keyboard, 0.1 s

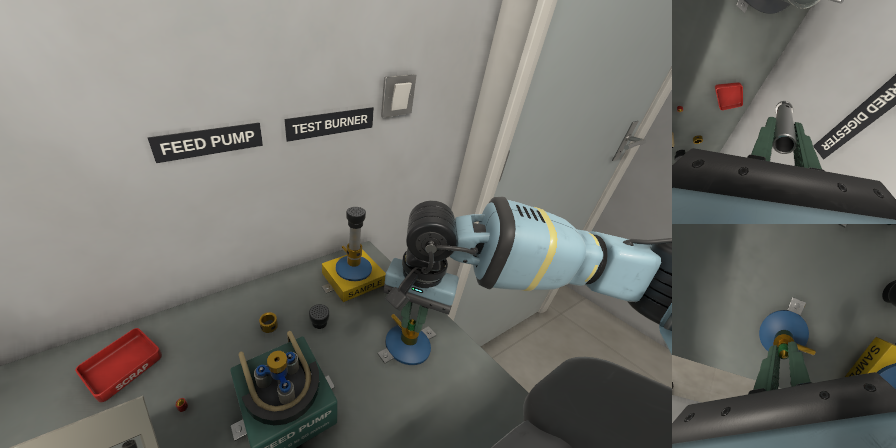R 143 468 373, 1 100 0, -90 0 44, 14. L -508 211 159, -24 72 65, -67 -61 42, 24. Base. Camera 536, 0 55 83, 100 0 0

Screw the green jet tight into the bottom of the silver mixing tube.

R> e11 x14 L> x24
